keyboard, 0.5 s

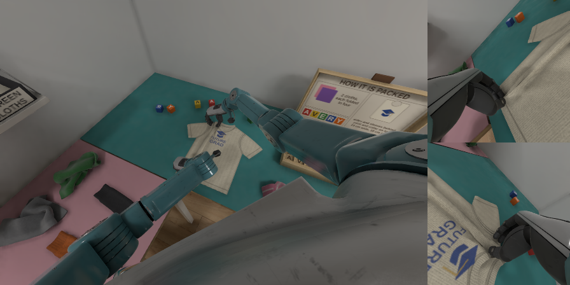R 1 630 545, -1 100 0, -91 0 41, 19, tips 15 30 124, 21 64 125, 4 64 125. L -115 632 279, 0 100 0, 87 0 -49, 0, tips 16 -44 121, 21 -58 124, 4 -60 123. Base. Head -26 56. Camera 1426, 0 83 56, 100 0 0

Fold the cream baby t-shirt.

R> r1 x19 thumb 2 27 -9 index 0 -16 -5 middle 0 -7 -3 L> f1 z7 thumb -1 11 4 index 0 -6 3 middle 0 -2 1
